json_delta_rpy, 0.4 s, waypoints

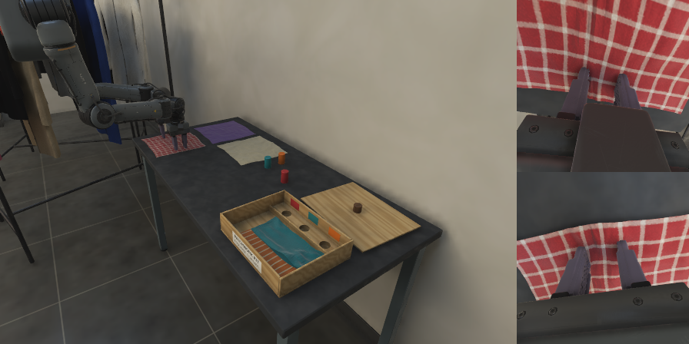R 437 -84 773, 0 0 -100, -100 -2 0, 36. L 434 99 773, 0 0 -100, -100 -2 0, 35. Base. Camera 16 -1452 1402, 47 74 -48, 85 -53 1

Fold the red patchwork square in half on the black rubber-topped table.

{"right": {"position": {"x": -1.6, "y": 0.3, "z": -2.2}, "rotation": {"roll": 0.4, "pitch": 0.2, "yaw": 0.4}, "grip": 0.27}, "left": {"position": {"x": -1.0, "y": 0.5, "z": -2.0}, "rotation": {"roll": -0.1, "pitch": 0.3, "yaw": 0.6}, "grip": 0.27}, "base": {"forward": 0.1, "left": -0.3, "turn_left": 0.0}}
